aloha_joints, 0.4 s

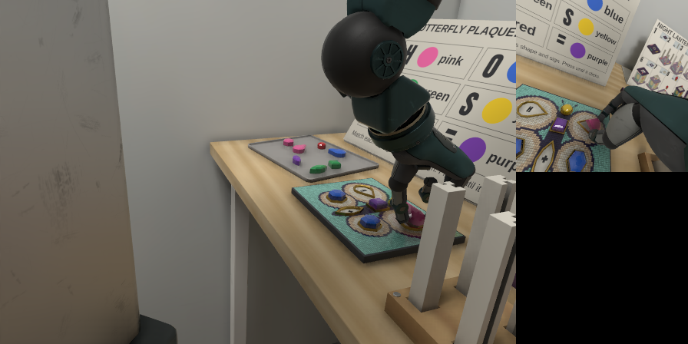R joints 49 92 111 -62 22, 318 -255 33, 22 9 -97, 40 -91 0, 10, tips 16 29 124, 15 64 125, 7 45 63. Torso joints 940. Base. Camera -175 -226 262, 87 33 -37, 37 -93 3
[0.853, 1.610, 1.933, -1.087, 0.381, 0.11, 0.016, 0.029, 0.124, 0.015, 0.064, 0.125, 0.007, 0.045, 0.063, 0.940, 0.000, 0.000, 0.000]

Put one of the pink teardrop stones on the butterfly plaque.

[0.854, 1.611, 1.932, -1.086, 0.380, 0.07, 0.016, 0.030, 0.124, 0.016, 0.062, 0.125, 0.007, 0.045, 0.064, 0.940, 0.000, 0.000, 0.000]
